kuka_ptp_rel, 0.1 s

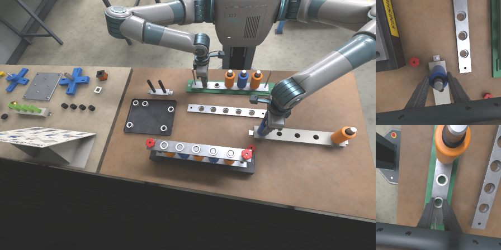R joints 121 40 -112 139 -75 72 2, 396 -168 42, 1 0 -100, 100 1 1, 22. L joints 121 24 -119 89 -60 77 -35, 641 132 99, -1 0 -100, -100 -1 1, 47. Torso joints 511. Base. Camera 964 -33 844, -36 -21 -91, -17 97 -16

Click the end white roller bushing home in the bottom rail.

R: PTP_REL {A1 0.15, A2 0.01, A3 0.07, A4 0.03, A5 0.17, A6 0.04, A7 -0.01}
L: PTP_REL {A1 0.05, A2 0.04, A3 0.00, A4 0.11, A5 -0.02, A6 -0.03, A7 0.06}
L: GRIP(37.3)
